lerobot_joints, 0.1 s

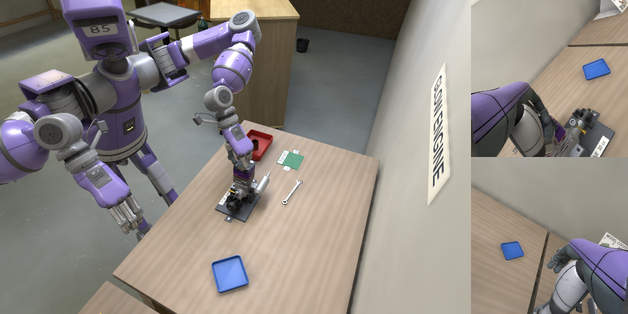R joints 122 80 -76 132 76 -83 53, 428 -273 262, 0 0 -100, 100 -1 0, 69, tips 15 5 125, 21 89 125, 4 89 126, -12 89 122. L joints 144 40 -125 126 60 -57 86, 479 90 158, 0 1 -100, -98 20 1, 0, tips 18 -35 106, 19 -56 108, 7 -43 67, -10 -41 60. Torso joints 443. Base. Camera 876 -425 796, -46 58 -68, 79 61 -1
{"right_j1.pos": 122.2, "right_j2.pos": 80.2, "right_j3.pos": -75.8, "right_j4.pos": 132.2, "right_j5.pos": 76.4, "right_j6.pos": -82.6, "right_j7.pos": 52.7, "right_grip.pos": 72, "right_thumb_x.pos": 15.2, "right_thumb_y.pos": 4.9, "right_thumb_z.pos": 124.5, "right_index_x.pos": 21.3, "right_index_y.pos": 88.8, "right_index_z.pos": 125.4, "right_middle_x.pos": 4.3, "right_middle_y.pos": 88.8, "right_middle_z.pos": 125.5, "right_ring_x.pos": -12.4, "right_ring_y.pos": 88.9, "right_ring_z.pos": 122.1, "left_j1.pos": 143.8, "left_j2.pos": 39.8, "left_j3.pos": -124.5, "left_j4.pos": 125.7, "left_j5.pos": 59.5, "left_j6.pos": -56.7, "left_j7.pos": 85.8, "left_grip.pos": 0, "left_thumb_x.pos": 17.7, "left_thumb_y.pos": -35.1, "left_thumb_z.pos": 106.3, "left_index_x.pos": 18.6, "left_index_y.pos": -55.8, "left_index_z.pos": 107.8, "left_middle_x.pos": 6.7, "left_middle_y.pos": -43.5, "left_middle_z.pos": 66.8, "left_ring_x.pos": -9.8, "left_ring_y.pos": -41.1, "left_ring_z.pos": 59.8, "t1.pos": 443.0, "forward.pos": 0.0, "left.pos": 0.0, "turn_left.pos": 0.0}

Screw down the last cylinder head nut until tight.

{"right_j1.pos": 122.5, "right_j2.pos": 80.2, "right_j3.pos": -75.6, "right_j4.pos": 132.2, "right_j5.pos": 76.6, "right_j6.pos": -82.9, "right_j7.pos": 52.6, "right_grip.pos": 72, "right_thumb_x.pos": 15.4, "right_thumb_y.pos": 5.1, "right_thumb_z.pos": 124.5, "right_index_x.pos": 21.3, "right_index_y.pos": 88.7, "right_index_z.pos": 125.4, "right_middle_x.pos": 4.3, "right_middle_y.pos": 88.7, "right_middle_z.pos": 125.5, "right_ring_x.pos": -12.3, "right_ring_y.pos": 88.3, "right_ring_z.pos": 122.1, "left_j1.pos": 146.0, "left_j2.pos": 44.2, "left_j3.pos": -128.5, "left_j4.pos": 122.5, "left_j5.pos": 68.0, "left_j6.pos": -39.5, "left_j7.pos": 56.7, "left_grip.pos": 0, "left_thumb_x.pos": 18.2, "left_thumb_y.pos": -42.2, "left_thumb_z.pos": 102.7, "left_index_x.pos": 20.6, "left_index_y.pos": -48.1, "left_index_z.pos": 103.8, "left_middle_x.pos": 6.7, "left_middle_y.pos": -43.9, "left_middle_z.pos": 65.7, "left_ring_x.pos": -9.8, "left_ring_y.pos": -41.6, "left_ring_z.pos": 58.7, "t1.pos": 441.9, "forward.pos": -0.1, "left.pos": 0.2, "turn_left.pos": 0.0}
